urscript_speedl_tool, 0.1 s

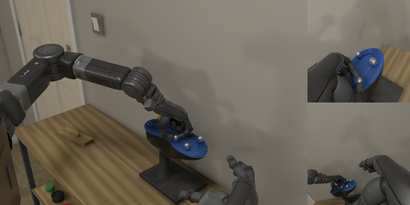R 83 429 561, -44 22 87, 84 -25 48, 96, tips 15 -12 123, 21 106 124, 4 106 125, -13 107 122, -28 104 102. L 36 580 958, 0 100 1, -99 0 -17, 4, tips 18 -33 106, 18 -60 108, 7 -44 65, -10 -41 58, -22 -41 52. Base. Camera 785, -2 43 90, 100 6 0

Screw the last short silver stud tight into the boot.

speedl(in_tool([0.000, 0.000, 0.000, 0.00, 0.00, 0.00]), a=5) # right
rq_move(0) # right
set_thumb([0.000, 0.000, 0.000]) # right
set_index([0.000, 0.000, 0.000]) # right
set_middle([0.000, 0.000, 0.000]) # right
set_ring([0.000, 0.000, 0.000]) # right
set_little([0.000, 0.000, 0.000]) # right
speedl(in_tool([0.001, -0.007, -0.004, -0.03, 0.01, 1.39]), a=5) # left
rq_move(248) # left
set_thumb([0.000, 0.009, -0.001]) # left
set_index([-0.001, -0.014, 0.007]) # left
set_middle([0.000, 0.004, 0.012]) # left
set_ring([-0.010, -0.009, 0.010]) # left
set_little([0.000, 0.000, 0.000]) # left
set_base([0.000, 0.000, 0.00])
